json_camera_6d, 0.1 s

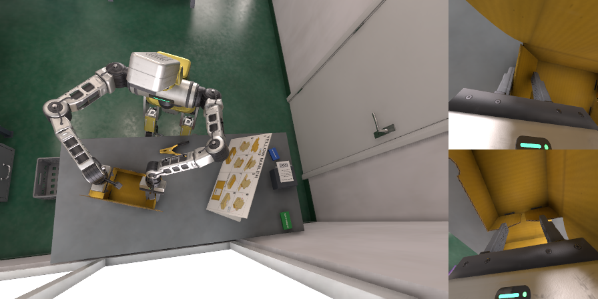R -541 154 1103, -19 30 94, -17 93 -33, 66. L -347 233 1149, -22 70 68, -97 -22 -9, 36. Base. Camera 1268, 19 -29 -94
{"right": {"position": [-0.541, 0.154, 1.103], "rotation": [0.968, 0.218, 0.126, -0.166, 0.929, -0.331], "gripper": 0.066}, "left": {"position": [-0.347, 0.233, 1.149], "rotation": [-0.088, 0.675, -0.732, -0.971, -0.222, -0.089], "gripper": 0.036}, "base": [0.000, 0.000, 0.000]}

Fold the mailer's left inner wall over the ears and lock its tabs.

{"right": {"position": [-0.544, 0.157, 1.111], "rotation": [0.967, 0.218, 0.129, -0.167, 0.933, -0.320], "gripper": 0.066}, "left": {"position": [-0.344, 0.248, 1.164], "rotation": [-0.127, 0.673, -0.728, -0.980, -0.198, -0.011], "gripper": 0.026}, "base": [0.000, 0.000, 0.000]}
